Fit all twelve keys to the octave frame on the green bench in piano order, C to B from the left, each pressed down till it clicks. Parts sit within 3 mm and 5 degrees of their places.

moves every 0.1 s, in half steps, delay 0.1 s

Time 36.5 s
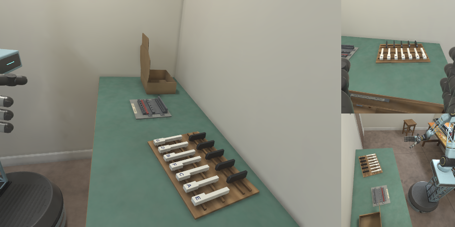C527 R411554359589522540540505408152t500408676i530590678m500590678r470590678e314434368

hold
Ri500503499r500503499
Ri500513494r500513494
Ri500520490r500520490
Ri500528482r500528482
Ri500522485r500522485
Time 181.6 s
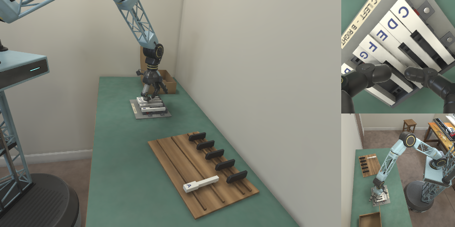C527 R481623521500600500557500582018t500478658i530623658m500520660r470625657e430471457

R500498500500598500500
R497502499500578500500
R500508500500540500500e496500512
R502512499
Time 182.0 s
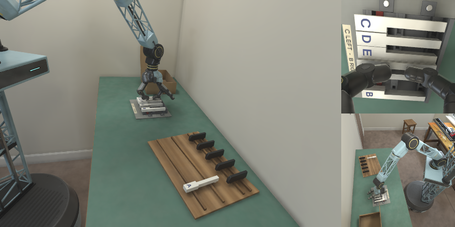C527 R481623521500600499595500533018t500478658i530623658m500520660r470625657e425468466

R502512499
R498512501
R498512501
R499516498
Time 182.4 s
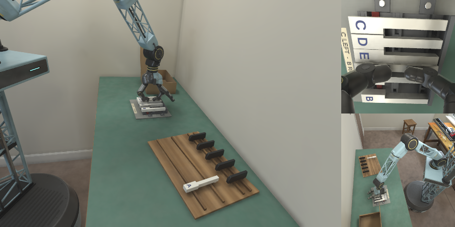C527 R482625521500600499595500532018t500478658i530623658m500519660r470625657e426470467

R500518500m500500501
R500518500i500501499
Rt500502500m500497500r500498502
R497510499t500503499i500497503m500494498r500493506
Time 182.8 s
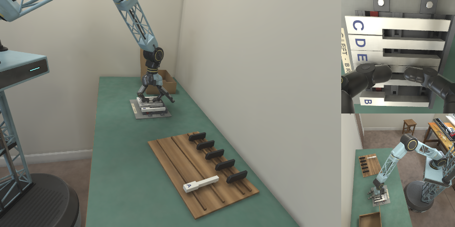C527 R482627521500600499595500532017t500479657i530623659m500519659r470625657e427471467

Rt500504498i500493506m500493497
Rt500503499i500490507m500495498r500492506
R501504502i500493506m500498500r500496503
R502498499t500499502i500501499m500503502r500501499
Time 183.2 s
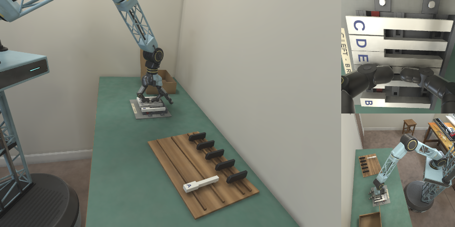C527 R481628521500600499595501532008t500481655i530614666m500513657r470617663e427471467

R502496499t500495503i500509493m500508503r500507495
Rt500494503i500510491m500509503r500508493
R499488498t500493502i500508493m500507502
R499472498t500494502m500505501
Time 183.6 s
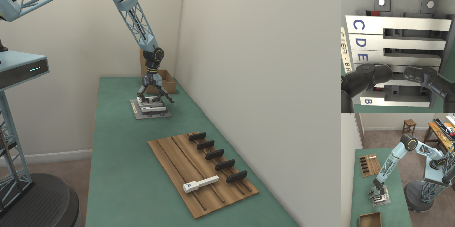C527 R482627521500600499595500532018t500478657i530621660m500520659r470623658e427471467

R504456491500504500500t500497500r500505496
R510446475500510500500t500499500m500501500r500505496
R521448451500518500500t500502500m500499500
R531460424500528500500
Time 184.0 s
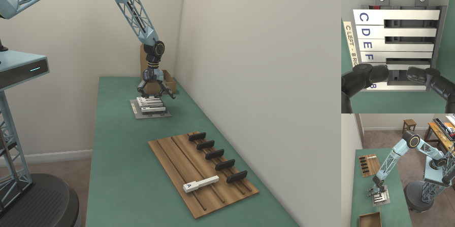C527 R483617517500600500596500527025t500474658i530625657m500523660r470623658e424465464

R539472407501530502500
R542482401501528502500
R544490397500526500500
R543494400500522500500
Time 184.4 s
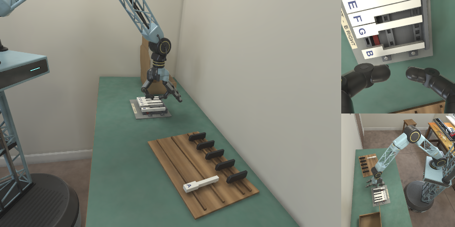C527 R491612497500600500600500505022t500476658i530625657m500522660r470625657e422460454

R543496400500522500500
R544500397500526500500e510506449
R542500398500528500500e511510450
R542500398500528500500e511510453
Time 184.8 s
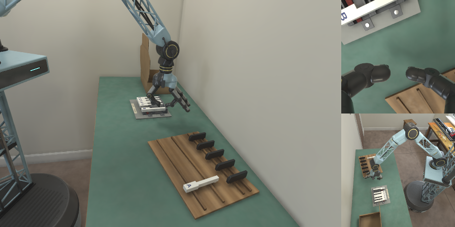C527 R501611475500600500599500487022t500476658i530625657m500522660r470625657e424460443

R542500398500530500500e510512456
R542500398500530500500e511514458
R545500399499528498500e512516459
R543498400499528498500
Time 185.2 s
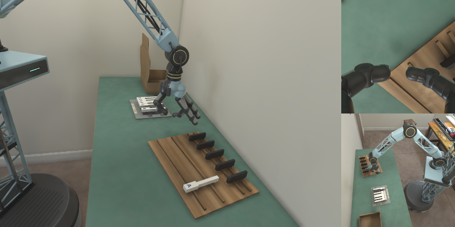C527 R509611456500600501595501468022t500476658i530625657m500522660r470625657e427463433

R542500398500528500500
R542500398500530500500
R544500397500530500500
R542500398499528498500
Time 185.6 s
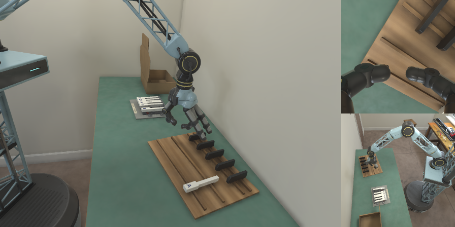C527 R519611431500600500584501445022t500476658i530625657m500522660r470625657e429468424

R542498398499526498500
R542500398499526498500
R543502400500524500500
R543504400500522500500
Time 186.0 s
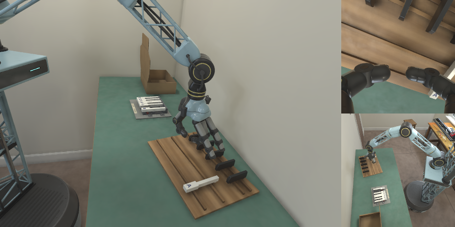C527 R529611409500600500571500430022t500476658i530625657m500522660r470625657e433475415

R545508399499524498500
R542514398499528498500
R537522408499530498500
R531526424499530498500
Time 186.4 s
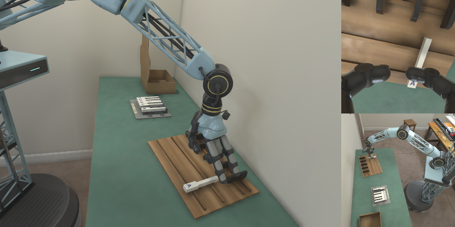C527 R538614387499600500556501417022t500476658i530625657m500522660r470625657e437487407

R523530450499524498500
R514532470
R507528484
R501514494
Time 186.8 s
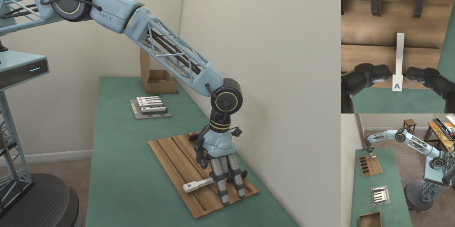C527 R542620377500600500544500410022t500476658i530625657m500522660r470625657e441499402

hold
R501498502500500500500
hold
R500500500
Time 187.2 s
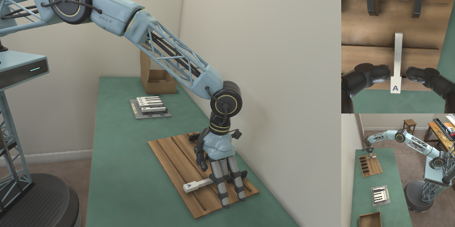C527 R542621377500600500544500410022t500476658i530625657m500522660r470625657e441500402

R498506501
R500520500
R502532499
R502536499
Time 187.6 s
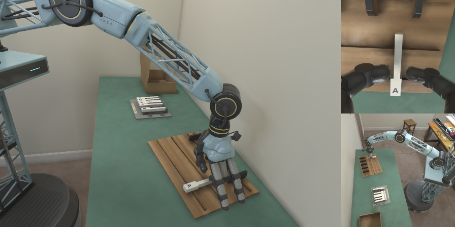C527 R542624377500600500544500410022t500476658i530625657m500522660r470625657e441502402

R500526500e502516492
R500512500
hold
hold
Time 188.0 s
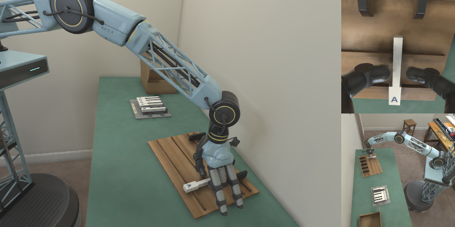C527 R542629377500600500544500410022t500476658i530625657m500522660r470625657e442506400

Rt500502500m500497500
Rt500504500m500495500
Rt500504500m500495500
Rt500504500m500495500
Rt500504500m500495500
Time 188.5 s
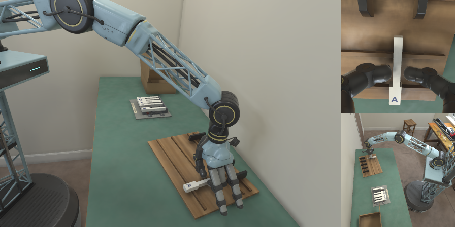C527 R542629377500600500544500410016t500479658i530625657m500518660r470625657e442505400

Rm500495500
Rt500504500m500495500
Rt500504499m500495500
Rt500504499m500495500
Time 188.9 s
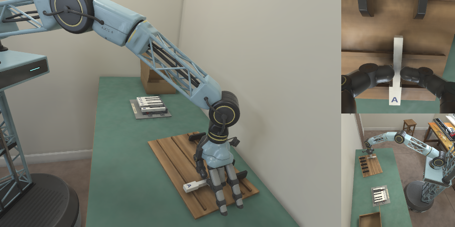C527 R542629377500600500544500410006t500482658i530625657m500512660r470625657e442505400

Rt500501498m500497498r500499500
Rt500503497i500495504m500493495r500497503
Rt500506495i500493506m500489492r500493506
R500492500t500507496i500493506m500489493r500492506
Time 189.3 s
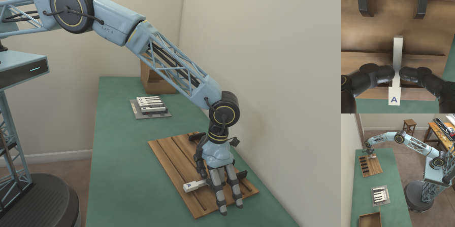C527 R542629377500600500544500410005t500483658i530622659m500511660r470624658e442505400

R500478500t500508496i500492506m500488493r500491507
R500466500i500492506r500492506
R500464500i500492506r500496503
R500474500i500492505
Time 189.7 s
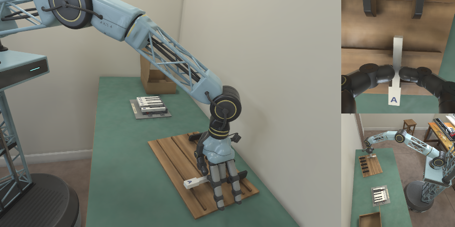C527 R542624377500600500544500410005t500483658i530613666m500511660r470609670e442503401

R500488500i500492505
Ri500492505
Ri500492505r500499500
hold
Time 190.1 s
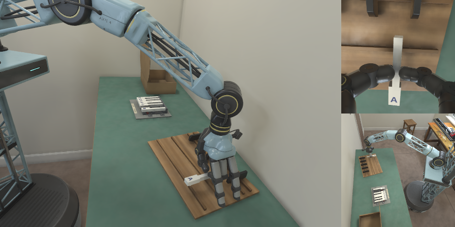C527 R542621377500600500544500410005t500483659i530604672m500511660r470609670e441501401

R498492504
R495476510r500496502
R486464527500502500500i500499500r500494504
R476462555
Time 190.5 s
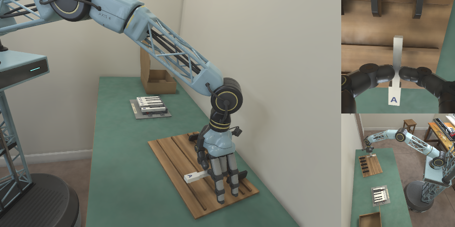C527 R542618378500600500544500410005t500483659i530599675m500511660r470605671e440498401

R467470579503502501500i500499500r500495502
R462478594503502501500i500497501r500499500
R461488600501504502500
R459494604i500497501r500497501
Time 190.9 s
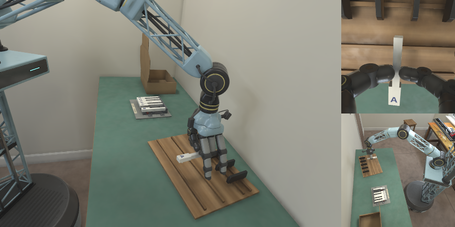C527 R535612396500600501542501409005t500483659i530597675m500511660r470600674e437484409

R458496602501502502500
R458498602
R458500602504502502500r500496501
R459500604
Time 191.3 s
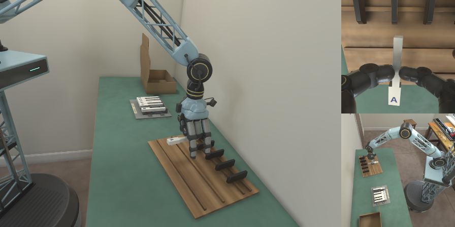C527 R526612418500600501541501409005t500483659i530595676m500511660r470597675e433474421

R458500602501504502500e484472546
R458498602501504502500
R458500602503502501500
R459500604503502501500
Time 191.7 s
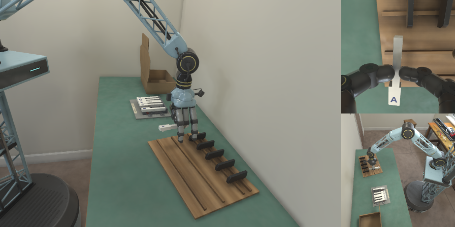C527 R517612440500600503538503408005t500483659i530595676m500511660r470594676e429467431

R458500602503502501500
R459498601502502503500
R459500601501502502500
R459500604503502501500
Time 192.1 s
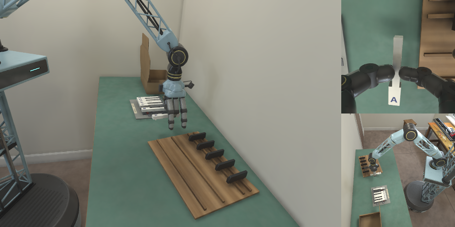C527 R508612463499600504537504407005t500483659i530595676m500511660r470594676e426463443

R456500603503502501500
R458500599503502501500
R459506601501502502500
R458510602501502502500
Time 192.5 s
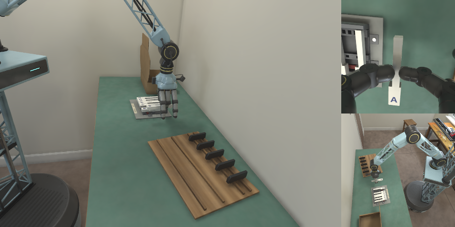C527 R499612485499600505535505407005t500483659i530595676m500511660r470594676e422460455

R459514596503504501500
R464522586
R473530566
R482534542
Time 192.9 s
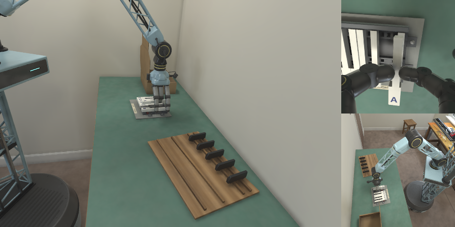C527 R491616505499600506533506406005t500483659i530595676m500511660r470594676e419461467

R491526520503502501500
Re507508496
R500502500
hold
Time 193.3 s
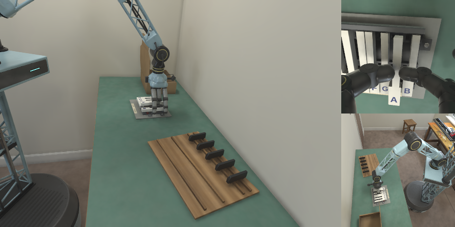C527 R489621509498600507532507406005t500483659i530595676m500511660r470594676e420465471

hold
R500502496
R499506494498500501500
R498508497
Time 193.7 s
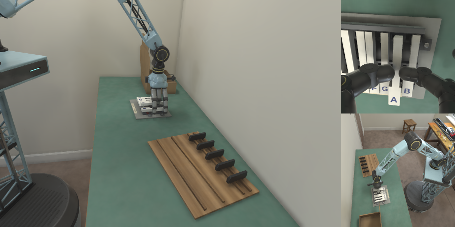C527 R489621509498600507532507406005t500483659i530595676m500511660r470594676e420465471

R499508498
R500504500
hold
hold
hold
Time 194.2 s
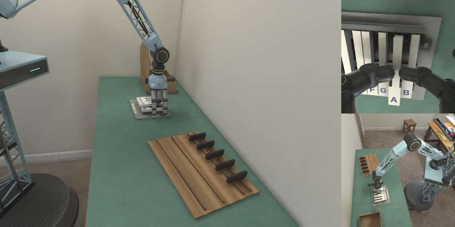C527 R489622508498600506532507406005t500483659i530595676m500511660r470594676e421466471

R500500500
R500502500
R500506500
R500506500
R503506501
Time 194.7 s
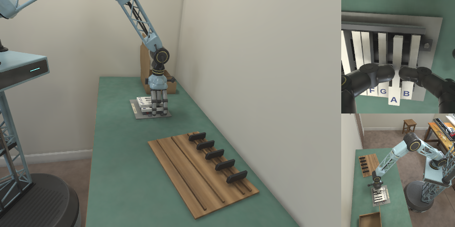C527 R489623508498600506532507406005t500483659i530595676m500511660r470594676e421466471

R503506501
R503508501
R500508500
R500506500
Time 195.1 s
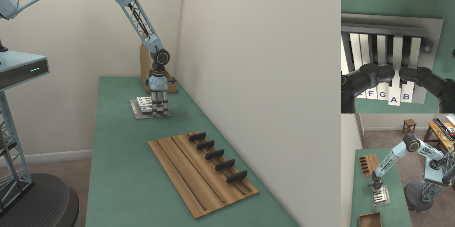C527 R490625509498600506532507406005t500483659i530595676m500511660r470594676e422467472

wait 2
Rt500504498m500494497
Rt500500501m500499500
Rt500499500m500501500
hold
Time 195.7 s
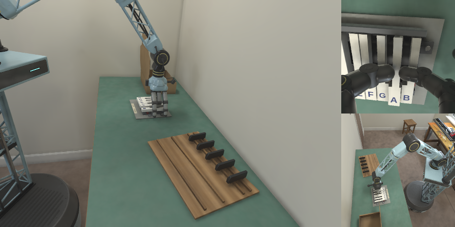C527 R489625509498600506532507406005t500482659i530595676m500511660r470594676e422468472

R500500500501500502500t500498499m500502500
Rt500496499i500512494m500506500r500512494
Rt500495499i500520489m500507500r500517491
Rt500497500i500520488m500506500r500522488
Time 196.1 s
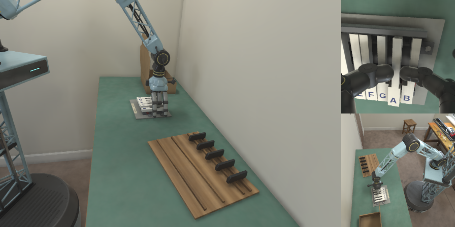C527 R490625509497600507532507406009t500481658i530596675m500513660r470596675e423468471

Rt500499500i500517488r500515490
R499500498i500512491r500513491
R496494498499500498500i500509493r500506494
R492482498496500498500r500509492
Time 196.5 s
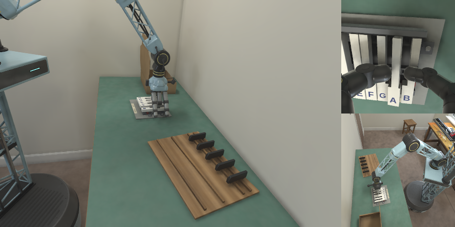C527 R489625509497600507532507406017t500478658i530620661m500519660r470617664e423468471

R487480499493500497500r500505496
R483490499489502497500i500501499r500503497
R485500498491478496500r500504496
R491500501495436496500r500503497e507496484
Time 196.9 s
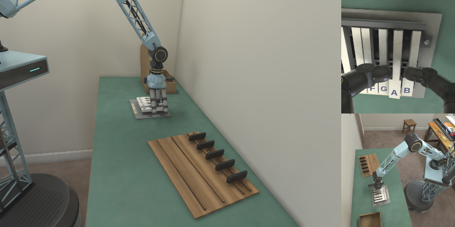C527 R487622508499600502532502405017t500478658i530624658m500519660r470622659e419465475

R501498497496406498500e520500460
R502500496497396499500
R500502500500396500500
R500498500500398500500
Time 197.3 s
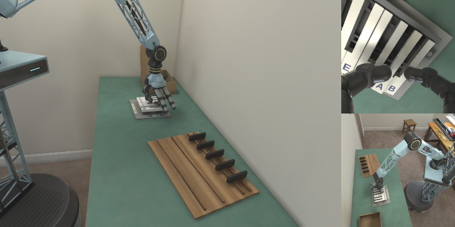C527 R486623508501600499581499441017t500478658i530625657m500519660r470625657e421465469

R501498497500398500500
R500500500498398501500
R500504500500420500500
R500508500501462502500
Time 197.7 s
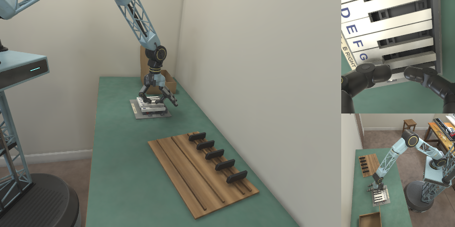C527 R486623508501600499599500515017t500478658i530625657m500519660r470625657e426467459

R499510498
R500512500500502500500
R500512500
R500512500
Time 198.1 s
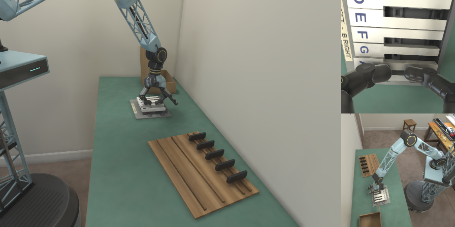C527 R486625508500600500595500532017t500478658i530625657m500519660r470625657e428469457

R500516500
R500518500
R498518501m500501501
hold
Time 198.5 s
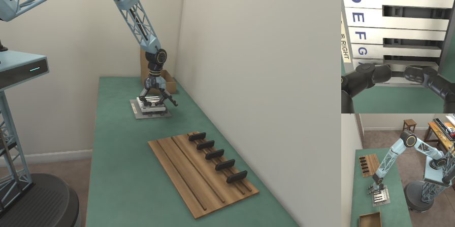C527 R486626508500600500595500532017t500478657i530625657m500519659r470625657e428470458

Rm500502502
hold
Rt500500502
R500506500t500496502m500505502
R500502500t500495502m500506502
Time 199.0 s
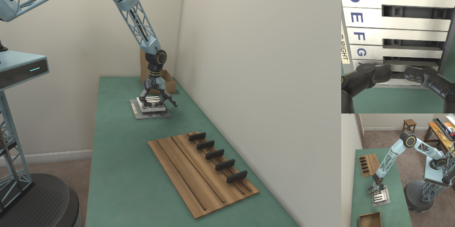C527 R486627508500600500595500532016t500479657i530625657m500519659r470625657e429470458

R502500499t500494502m500507502
hold
R499490498t500496501m500504501
R499474498t500497501
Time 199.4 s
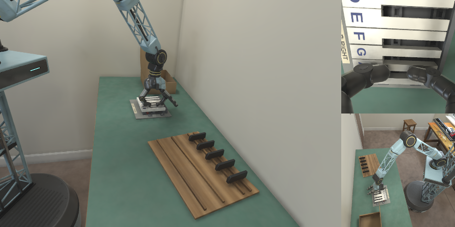C527 R486627508500600500595500532026t500475658i530625657m500524661r470625657e429470458

R500452500t500499500m500499500
R500436500t500502499m500497499e480464479
R499436498
R499450498
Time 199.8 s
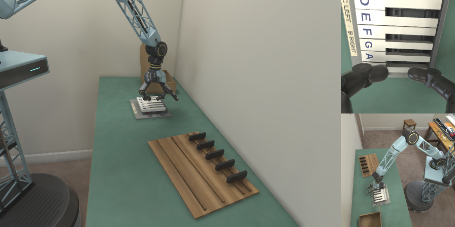C527 R486616508501600500595499532027t500474658i530625657m500524661r470625657e425464455

R498468501
hold
R500498500
hold
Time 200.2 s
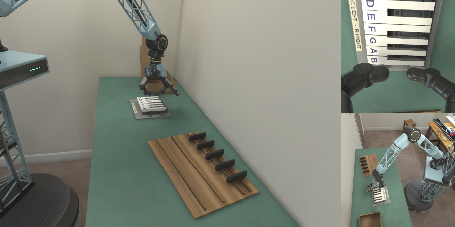C527 R486610508501600500595500531025t500475658i530625657m500523660r470625657e422460453

hold
Rt500498503m500502503
Rt500485513m500516513
Rt500460521m500541520
Rt500446517m500555515
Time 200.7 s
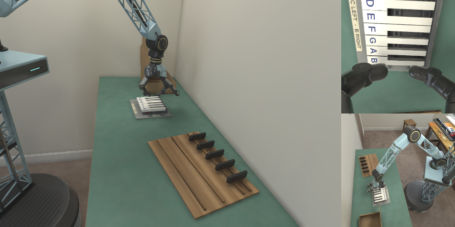C527 R486610508500600500595500531040t500468665i530625657m500532669r470625657e423460453

Rt500447507m500550505
hold
Rt500481496m500514497
Rm500505499
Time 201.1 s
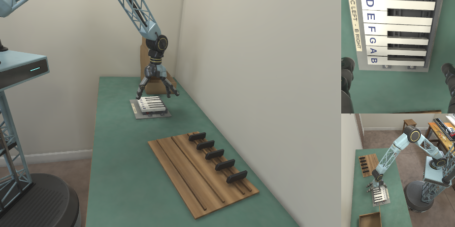C527 R486610508500600500595500531152t500411678i530625657m500587679r470625657e423460453

hold
R501498497t500502499m500496500
R502494496502502499500t500506499m500492500
R505490492502508499500t500509500m500489500
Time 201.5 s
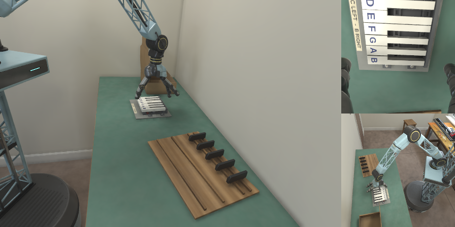C527 R486610508500600500595500531152t500410676i530625657m500587679r470625657e423460453

R506490487504512500500t500510499m500490499
R513492480504514500500t500510500m500490500
R523492469506516499500t500508500m500490500
R531492459506520499500t500507500m500489500
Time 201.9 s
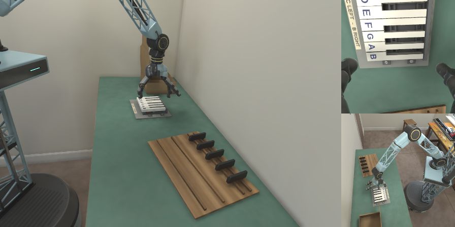C527 R489608504501600502597498522129t500422676i530625657m500574678r470625657e422459451

R535492450506520499500t500506500m500489500
R538494443506518499500t500507500m500489500
R539496442506518499500t500507500m500489500
R541496441506516499500t500508499m500488500
